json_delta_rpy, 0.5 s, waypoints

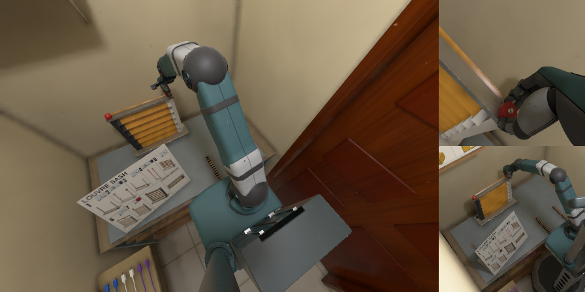R 718 64 1143, 0 -3 -100, 99 12 0, 22, tips 14 29 124, 22 67 125, 4 66 124. Base. Camera -1 141 1695, 45 -25 -86, -49 -87 0

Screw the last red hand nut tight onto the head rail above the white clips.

{"arm": {"position": {"x": -0.3, "y": -3.0, "z": -0.4}, "rotation": {"roll": 15.9, "pitch": 1.5, "yaw": -21.5}, "grip": 0.07, "thumb": {"thumb_x": 5.8, "thumb_y": 29.9, "thumb_z": -12.0}, "index": {"index_x": -1.6, "index_y": -20.5, "index_z": -7.5}, "middle": {"middle_x": 0.8, "middle_y": -8.2, "middle_z": -2.8}}}
